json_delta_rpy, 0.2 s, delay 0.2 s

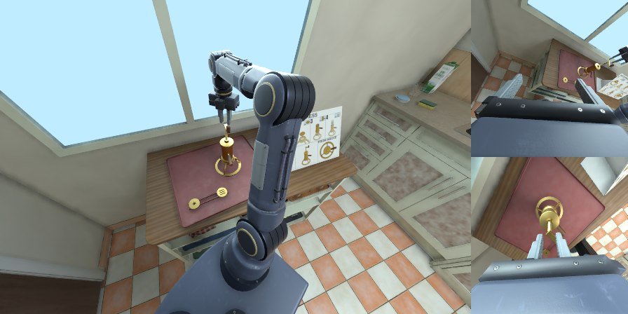R 440 -440 323, 0 0 -100, -94 -33 1, 26. L 324 263 500, 58 -47 -66, -30 -88 36, 110. Base. Head -47 49. Camera 24 -58 732, 45 -48 -76, -73 -68 0

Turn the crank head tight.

{"right": {"position": {"x": 0.3, "y": 0.2, "z": -2.2}, "rotation": {"roll": 0.3, "pitch": -0.3, "yaw": 11.6}}}
